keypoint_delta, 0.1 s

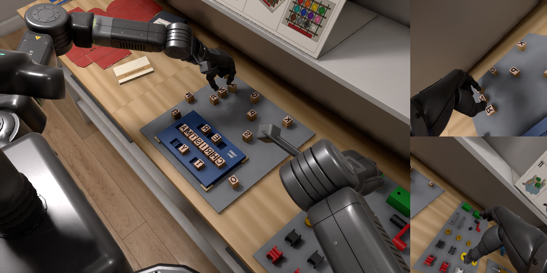R 166 580 301, 0 100 0, 78 0 63, 96, tips 15 -12 123, 21 106 124, 4 106 125, -13 107 122, -28 104 102. L -30 755 769, 0 100 -2, -87 -1 -49, 15, tips 15 -26 124, 15 -68 126, 6 -43 74, -10 -40 66, -22 -40 59. Base. Camera 1612, -9 79 61, 99 11 0

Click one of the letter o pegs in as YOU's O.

R500500500500500500500500500 L508502549508501489496501516t500500500i500501500m500500500r500500500l500500499
